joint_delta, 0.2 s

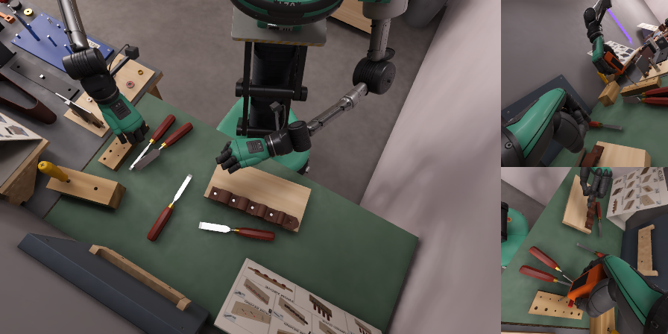R joints 39 97 -48 118 95 -59 -30, 363 -392 998, -14 -30 -94, 63 71 -32, 36, tips 12 21 124, 21 71 125, 4 71 125, -13 69 122, -28 67 109. L joints 26 17 -45 98 74 -34 -46, 440 -141 969, 21 -61 -77, -24 73 -64, 0, tips 21 -44 81, 18 -48 124, 6 -44 74, -10 -40 66, -22 -39 60. Torso joints 341. Base. Camera 718 -74 1732, -33 2 -94, -6 100 4

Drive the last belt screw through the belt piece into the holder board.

R523550464483611544410485t503540485i499476492m500487496r501493498l500500500 L499500499500499501500500t500500500i499500500r500500500l500500500 B500500500
